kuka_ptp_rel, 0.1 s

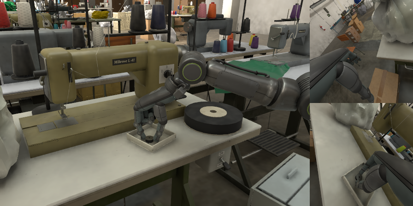R joints -2 16 108 11 -69 10, 528 -359 23, 0 1 -100, 100 -9 0, 12, tips 18 34 148, 18 74 150, 8 53 77, -12 49 69, -26 49 62. L joints 33 13 98 10 -93 11, 729 266 227, 0 0 -100, -100 0 0, 114, tips 18 13 147, 25 -124 148, 5 -124 149, -15 -125 145, -33 -123 122. Torso joints 845. Camera 372 301 403, 19 -91 -37, -98 -21 1

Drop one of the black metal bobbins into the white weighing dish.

R: PTP_REL {A1 0.02, A2 0.01, A3 0.16, A4 0.00, A5 -0.18, A6 0.04}
R: GRIP(13.4)
R: SET_thumb({thumb_x -0.1, thumb_y -1.7, thumb_z 0.1})
R: SET_index({index_x 0.0, index_y 1.1, index_z 0.0})
